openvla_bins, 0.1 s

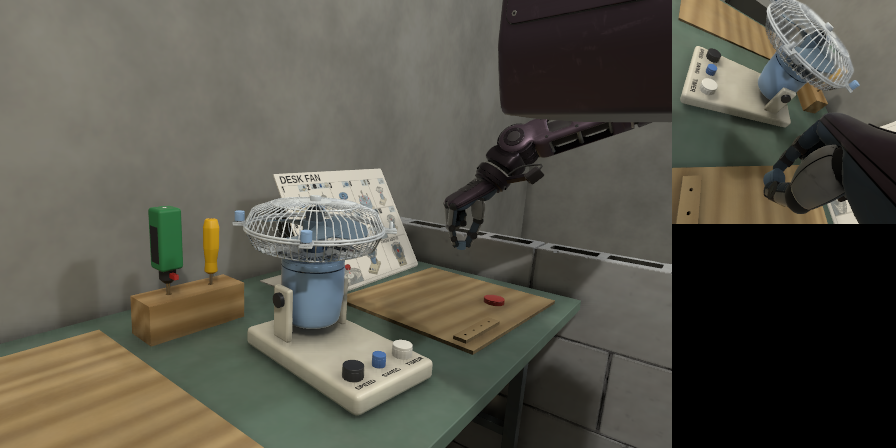R 230 31 841, -4 98 20, -99 -2 -12, 4, tips 13 27 105, 14 50 106, 6 38 52, -9 35 47, -18 35 43. Base. Camera 363, 4 -98 -20

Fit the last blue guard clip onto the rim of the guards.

118 123 120 130 114 125 0 128 128 128 128 128 128 128 128 128 128 128 128 128 128 128 128 128 128
